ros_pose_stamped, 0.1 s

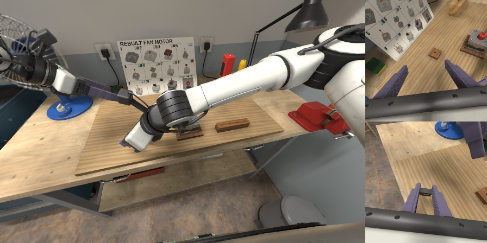R 418 145 992, 32 63 -71, 90 -45 0, 31. L 578 204 1071, 49 -51 -70, -72 -69 0, 102. Base. Camera 150 -10 1330, 69 -9 -72, -12 -99 0
right_pose: {position: {x: 0.4185, y: 0.1452, z: 0.9921}, orientation: {x: -0.785, y: -0.487, z: -0.327, w: 0.200}}
right_gripper: {position: 0.0309}
left_pose: {position: {x: 0.5780, y: 0.2044, z: 1.0708}, orientation: {x: 0.849, y: -0.361, z: 0.354, w: 0.152}}
left_gripper: {position: 0.1018}
base: {forward: 0.0000, left: 0.0000, turn_left: 0.000}

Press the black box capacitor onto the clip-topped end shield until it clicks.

right_pose: {position: {x: 0.4281, y: 0.1113, z: 1.0011}, orientation: {x: -0.824, y: -0.419, z: -0.339, w: 0.175}}
right_gripper: {position: 0.0000}
left_pose: {position: {x: 0.5781, y: 0.2042, z: 1.0710}, orientation: {x: 0.850, y: -0.361, z: 0.354, w: 0.151}}
base: {forward: -0.0001, left: 0.0000, turn_left: 0.000}
